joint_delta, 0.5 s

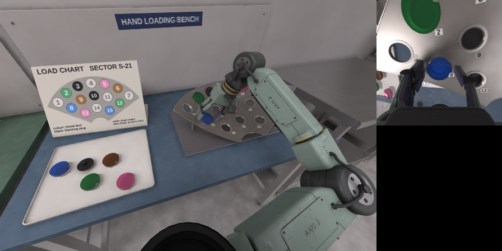R joints 69 87 -62 103 -75 96 -150, 711 -83 961, 18 37 -91, 18 -92 -34, 69. Torso joints 600. Base. Head 0 42. Camera 239 0 1336, 74 0 -67, 0 -100 0

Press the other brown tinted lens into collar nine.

R500542539535550527557505 B500500500
